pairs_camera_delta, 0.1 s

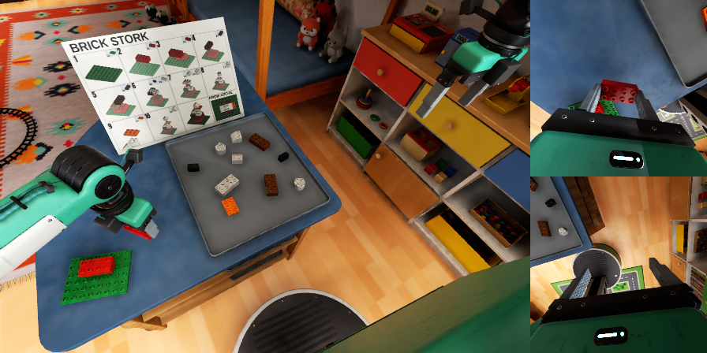R 369 -147 497, -8 56 83, 92 -27 27, 110. L -280 111 543, -7 55 83, 93 33 -14, 63. Base. Camera 607, 8 -56 -83

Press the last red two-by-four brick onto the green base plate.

R: position x=+0 y=+0 z=+0 | L: position x=-25 y=+25 z=-20 rotation rx=+0.4 ry=-5.6 rz=-7.7 grip=-11 | base forward=+0 left=+0 turn_left=+0.0
